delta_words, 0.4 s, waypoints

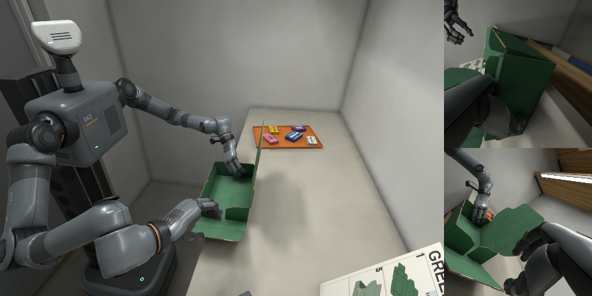R -57 468 387, 52 80 29, 42 -54 73, 40, tips 17 18 123, 26 75 125, 6 75 124, -15 75 120. L 62 604 774, 59 79 -16, 24 2 97, 3, tips 16 -43 122, 25 -63 123, 6 -63 124, -14 -63 120. Base. Camera 1483, -1 53 85, 100 3 0

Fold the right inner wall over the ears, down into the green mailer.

R left 1 down 86 near 27 tipaway 13 cw 6 tipright 2 open 1t500500500i500500500m500499500 L right 0 tipaway 0 close 3t505472485i499513495m500508497r500505498 B500500500
